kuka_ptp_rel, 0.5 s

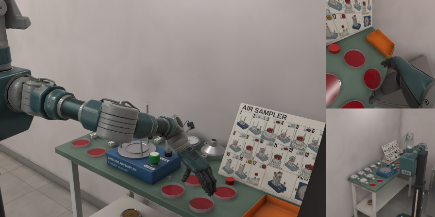R joints 75 97 -98 105 -132 78 -68, 343 -593 78, 1 0 -100, -4 -100 0, 96, tips 15 -12 123, 21 105 125, 4 105 125, -12 106 121, -28 104 103. Torso joints 657. Base. Camera -645 -1106 772, 78 52 -35, 55 -83 -1

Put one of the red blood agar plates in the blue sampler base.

PTP_REL {A1 -0.44, A2 -0.83, A3 0.06, A4 -3.45, A5 1.52, A6 -0.08, A7 0.73}
